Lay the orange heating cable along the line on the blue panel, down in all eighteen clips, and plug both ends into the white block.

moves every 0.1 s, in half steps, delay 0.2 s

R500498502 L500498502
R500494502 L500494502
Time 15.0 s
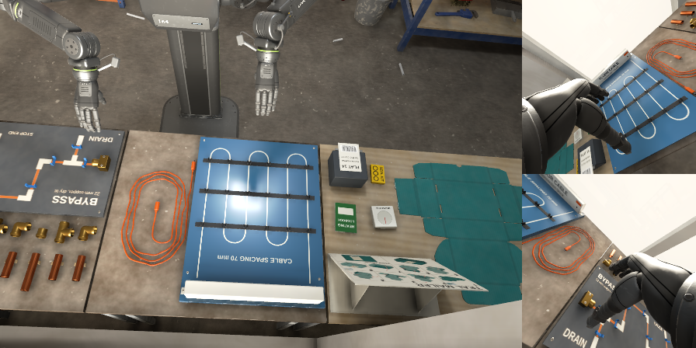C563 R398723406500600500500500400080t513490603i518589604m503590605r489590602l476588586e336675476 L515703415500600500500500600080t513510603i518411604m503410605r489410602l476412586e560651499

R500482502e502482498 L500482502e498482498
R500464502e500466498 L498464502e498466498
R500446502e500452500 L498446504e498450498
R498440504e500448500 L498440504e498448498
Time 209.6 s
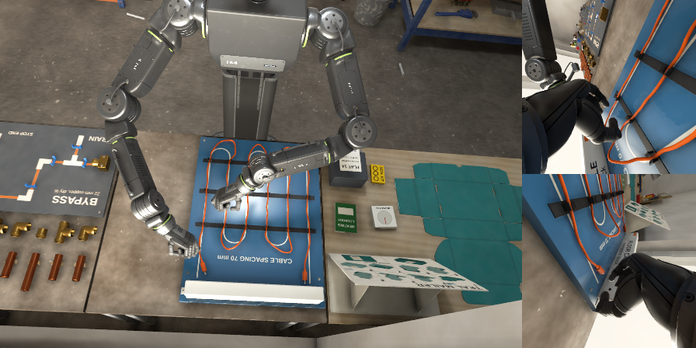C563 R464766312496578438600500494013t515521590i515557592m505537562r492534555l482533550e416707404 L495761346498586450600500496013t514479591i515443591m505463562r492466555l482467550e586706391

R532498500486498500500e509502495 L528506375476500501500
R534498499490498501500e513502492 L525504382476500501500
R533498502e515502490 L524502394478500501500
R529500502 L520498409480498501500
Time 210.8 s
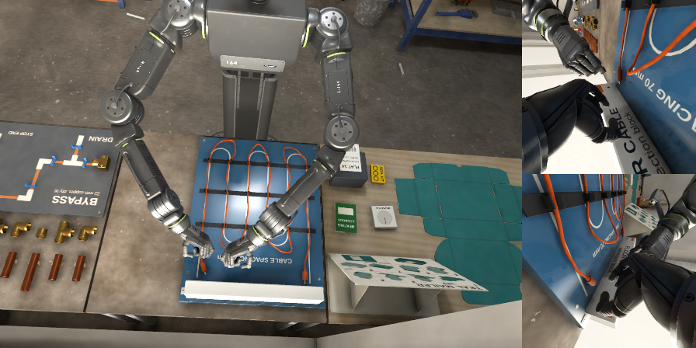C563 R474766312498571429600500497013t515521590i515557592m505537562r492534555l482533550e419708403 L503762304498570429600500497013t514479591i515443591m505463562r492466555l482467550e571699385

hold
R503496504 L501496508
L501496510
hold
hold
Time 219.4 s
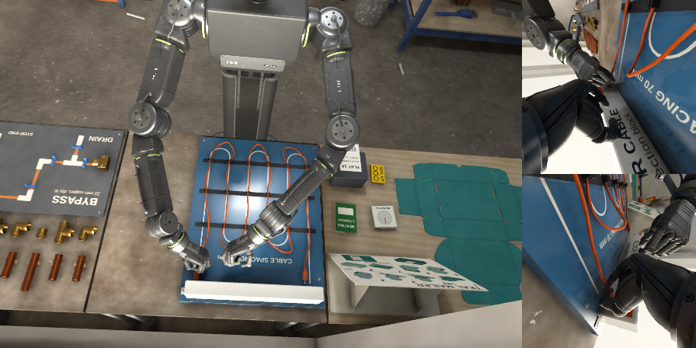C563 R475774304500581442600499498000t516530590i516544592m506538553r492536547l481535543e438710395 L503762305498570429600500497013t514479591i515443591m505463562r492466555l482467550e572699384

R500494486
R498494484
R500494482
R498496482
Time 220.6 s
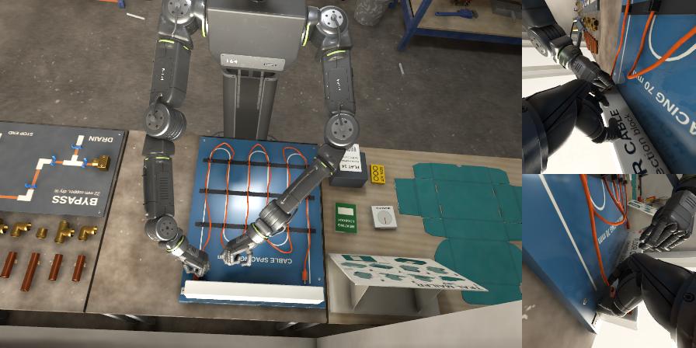C563 R475774301500581442600499499000t517530588i516544590m506538553r492536547l481535543e449708392 L503761306498570429600500497013t514479591i515443591m505463562r492466555l482467550e572699385

R500496498
R498496502
R499496506
R499496508
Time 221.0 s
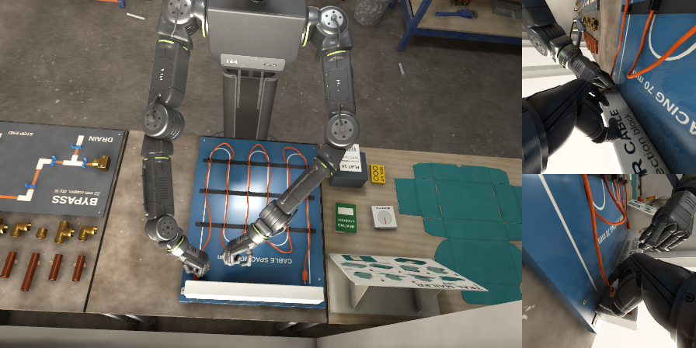C563 R475774301500581441600499499000t517530588i516543591m506538553r492536547l481535543e448708392 L503762305498570429600500497013t514479591i515443591m505463562r492466555l482467550e572699385

R501496510
R501496510
hold
Rt500507497i502492495
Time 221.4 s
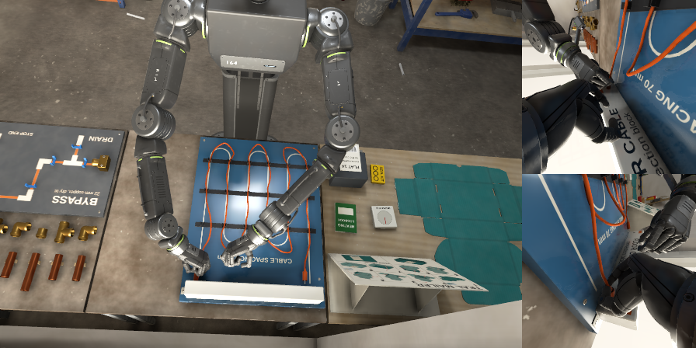C563 R475773302499581441600500498000t516530589i516544592m506538553r492536547l481535543e441710394 L503762304498570429600500497013t514479591i515443591m505463562r492466555l482467550e572699384

Rt499505499i501495497
Rt500504499
Rt500505499l500499501
Rt500502499i500499498m500500502r500499501l501499502
Rt499496500i499507499m500499506r500498505
Rt500492500i499512499m500500506l501499504
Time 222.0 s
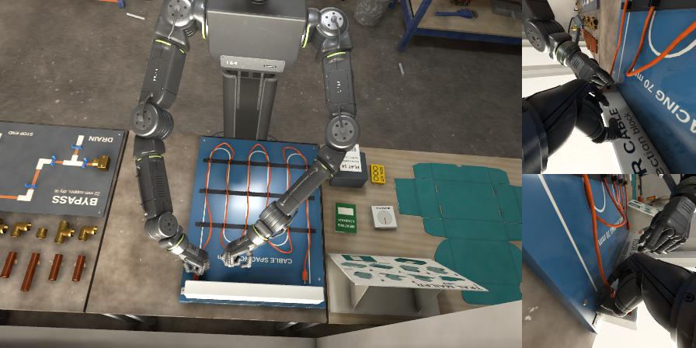C563 R475773302499581441600499498000t515530590i516544592m506538553r492536547l481535543e440710395 L503762304498570429600500497013t514479591i515443591m505463562r492466555l482467550e572699384

Rt500492501i499512500m500500504l500499503
Ri499508500m500500502
Rt500498500m500499504r500500502l500500501
Rl500500501
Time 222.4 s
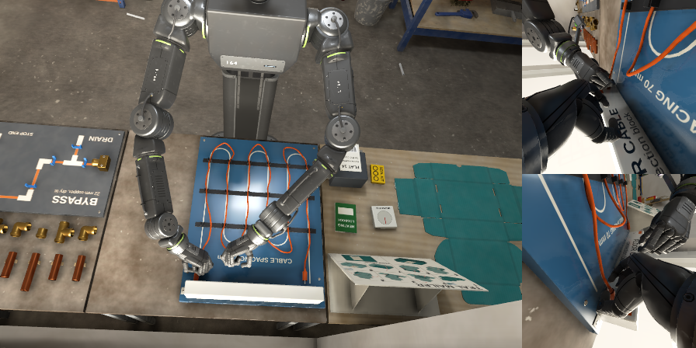C563 R475773302499581441600499498011t514523590i515556592m506537559r492534552l482533547e440710395 L503762305498570429600500497013t514479591i515443591m505463562r492466555l482467550e572699384

R501494504l500500501
R501486510r500500502l500500501
R500476518l500500501
R500464528l500500501e439482512
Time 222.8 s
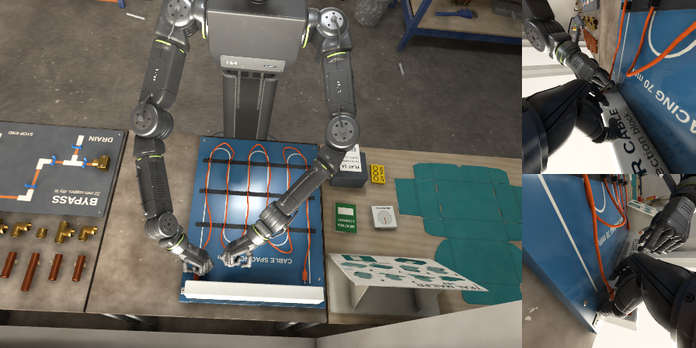C563 R475773302499581441600499498012t514522590i514558591m506536563r492534554l482533548e440710395 L503762305498570429600500497013t514479591i515443591m505463562r492466555l482467550e572699384

R501456538504502499500l501499502e431472513
R504454558510502501500
R508458576516502500500
R512468591520502499500
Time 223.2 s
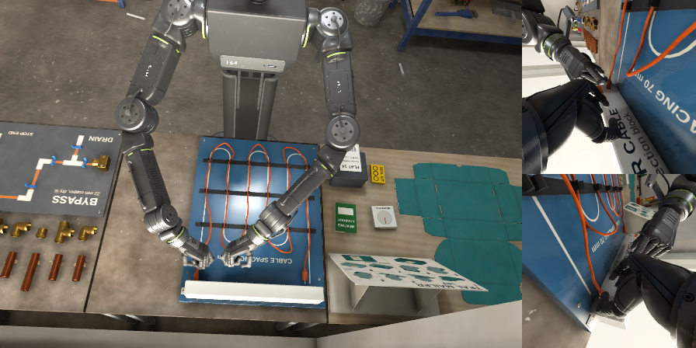C563 R475767307499582442600500497013t514522590i514558591m506536563r492534555l482533550e430707397 L503762305498570429600500497013t514479591i515443591m505463562r492466555l482467550e572699384

R515478597524504499500
R516490593524504499500
R515498585524504499500
R513504569520502497500e479488511
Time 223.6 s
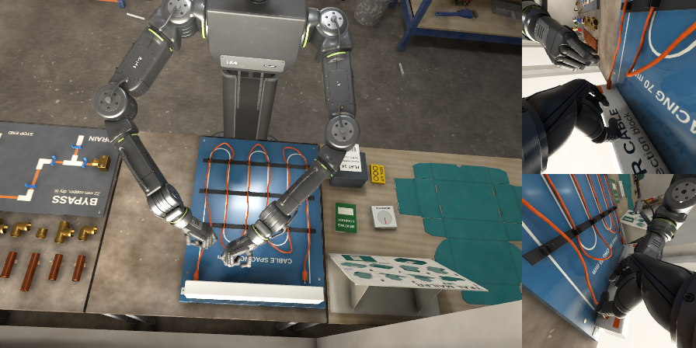C563 R476762322498588452600500495013t514522590i514558591m506536563r492534555l482532550e417701401 L503762305498570429600500497013t514479591i515443591m505463562r492466555l482467550e572699384

R511506553514502498500
R508504531
R504502516504500499500
hold
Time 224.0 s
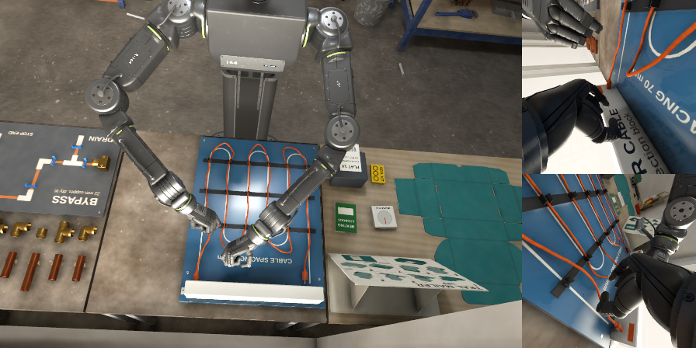C563 R479764334498592461600500494013t514522590i514558591m506536563r492534555l482532550e411698403 L503762305498570429600500497013t514479591i515443591m505463562r492466555l482467550e572699384

hold
hold
R508504501510498501500
R514512502520498501500
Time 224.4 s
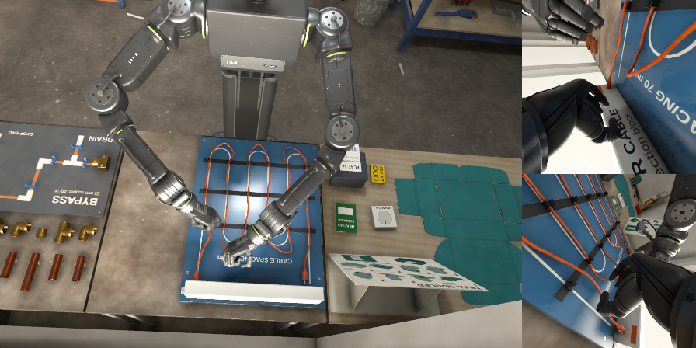C563 R479764335498593463600500494013t514522590i514558591m506536563r492534555l482532550e411698404 L503762305498570429600500497013t514479591i515443591m505463562r492466555l482467550e572699384

R518520502526496501500
R520528501526496501500
R514530502518496500500
R508528503
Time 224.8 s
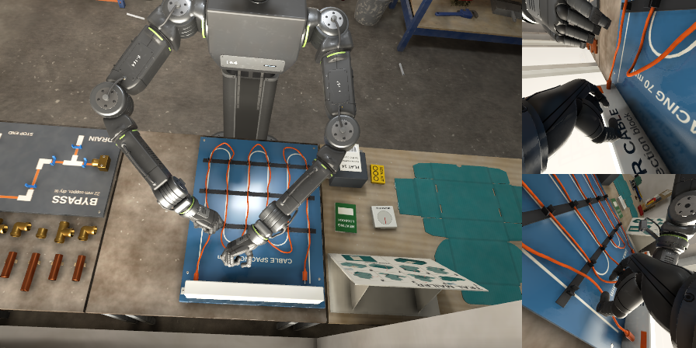C563 R481767335498596474600500495013t514522590i514558591m506536563r492534555l482532550e415699401 L503762305498570429600500497013t514479591i515443591m505463562r492466555l482467550e572699384

R503526504
R501524504
R500518502
hold
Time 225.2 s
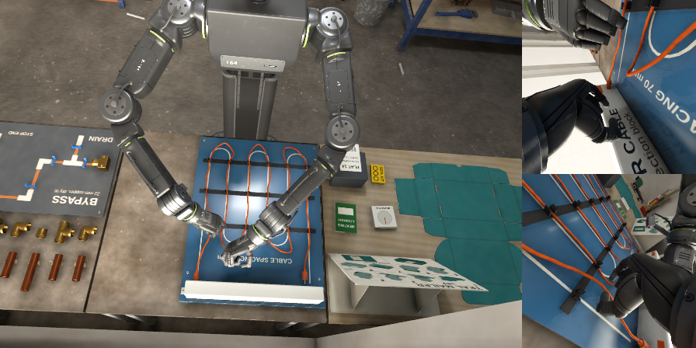C563 R482772335499598479600501497013t514522590i514558591m506536563r492534555l482532550e419702400 L503762305498570429600500497013t514479591i515443591m505463562r492466555l482467550e572699384

hold
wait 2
Rt500505500i500495500
hold
hold
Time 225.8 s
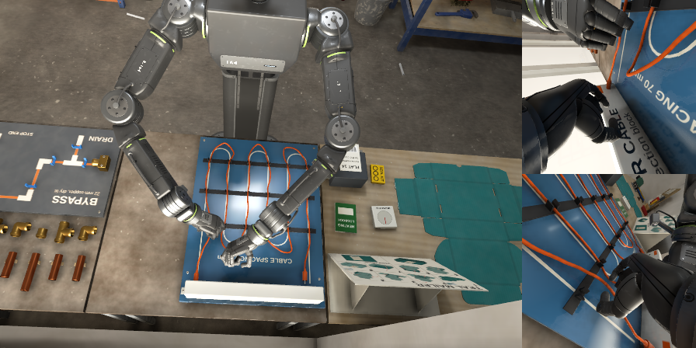C563 R482774335499598479600501497013t514522590i514558591m506536563r492534555l482532550e420704400 L503762305498570429600500497013t514479591i515443591m505463562r492466555l482467550e572699384

Ri500495500
Ri500495500
Rt500501500i501495500
Rt500502500i501495500
